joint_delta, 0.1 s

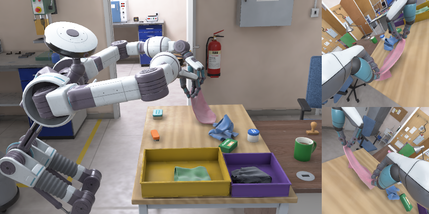R joints 139 17 -94 105 60 -76 80, 742 176 168, 11 3 -99, 96 24 11, 0, tips 22 47 154, 30 67 155, 6 65 153. L joints 143 69 -101 94 113 -54 -25, 795 379 168, 8 -8 -99, -70 70 -12, 0, tips 21 -45 154, 30 -65 155, 6 -64 154. Torso joints 278. Base. Camera 621 -1490 757, -3 93 -37, 100 2 -3

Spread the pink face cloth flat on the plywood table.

R510494503469503499487500t503531487i498481492m500493496 L500466510446533488460500t503468487i499520491m501508496 T499 B500500500
